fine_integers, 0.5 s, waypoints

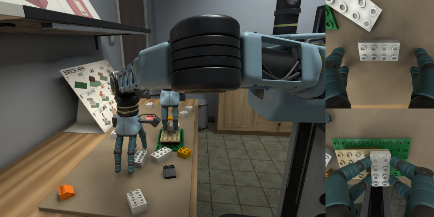R 396 29 867, 1 -2 -100, 12 -99 2, 24, tips 18 -19 129, 19 21 131, -19 21 130, -19 -19 130. L 487 194 834, 0 0 -100, 1 100 0, 112, tips 19 66 131, 19 -66 131, -19 -66 131, -19 66 131. Base. Camera 285 691 1157, 19 -93 -32, -98 -19 -4
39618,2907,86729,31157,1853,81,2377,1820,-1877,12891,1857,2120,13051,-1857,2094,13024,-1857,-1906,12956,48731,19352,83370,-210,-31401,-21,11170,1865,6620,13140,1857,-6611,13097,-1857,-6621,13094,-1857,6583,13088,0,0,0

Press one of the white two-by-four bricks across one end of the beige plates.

39698,2839,84855,31162,1832,103,899,1900,1724,10590,1857,-3083,8447,-1857,-3104,8524,-1857,3097,8654,48744,19339,83296,-238,-31397,-31,11170,1863,6642,13131,1857,-6616,13097,-1857,-6612,13101,-1857,6600,13083,27,-22,1
